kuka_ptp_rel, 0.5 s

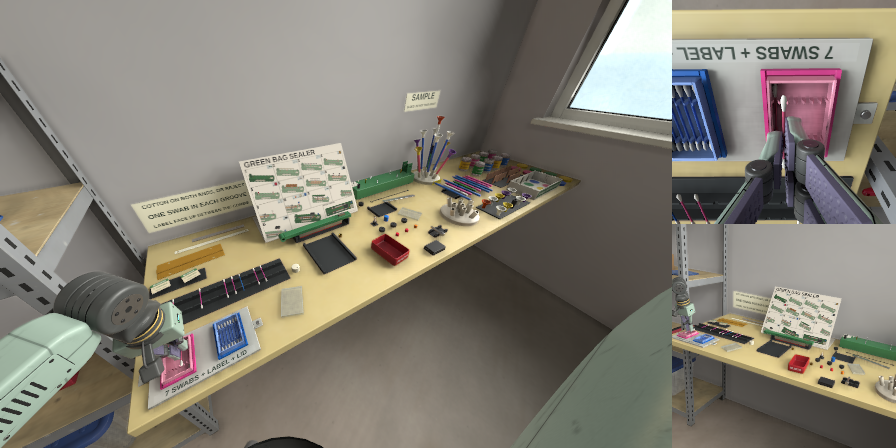R joints -89 96 82 133 90 82 136, 608 133 50, 24 0 -97, 1 100 0, 1. Torso joints 570. Base. Camera 231 -44 555, 69 -41 -59, -51 -86 0

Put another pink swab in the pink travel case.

PTP_REL {A1 -0.29, A2 -0.61, A3 0.65, A4 0.37, A5 0.88, A6 -0.11, A7 -0.01}
GRIP(0.0)
SET_torso({t1 1.1})
